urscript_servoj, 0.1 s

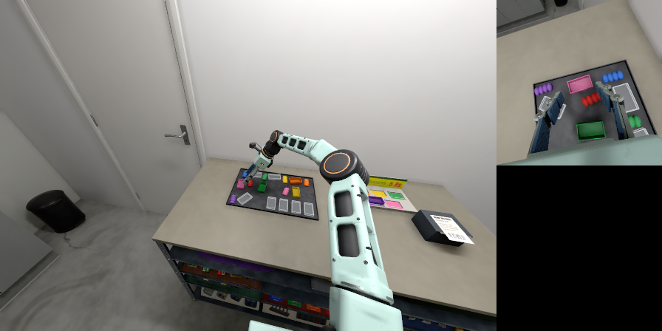R joints 9 69 51 56 -19 59 -69, 678 282 82, 1 52 -85, 100 -2 0, 76. Torso joints 365. Base. Camera 6 151 666, 79 15 -60, 19 -98 0
servoj([0.1581, 1.2053, 0.8896, 0.9697, -0.3265, 1.0229, -1.1972])
rq_move(115)
set_torso([0.365])
set_base([0.000, 0.000, 0.0000])

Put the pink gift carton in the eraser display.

servoj([0.0851, 1.2651, 0.8941, 0.8642, -0.3334, 1.0642, -1.2465])
set_base([0.000, 0.000, 0.0001])
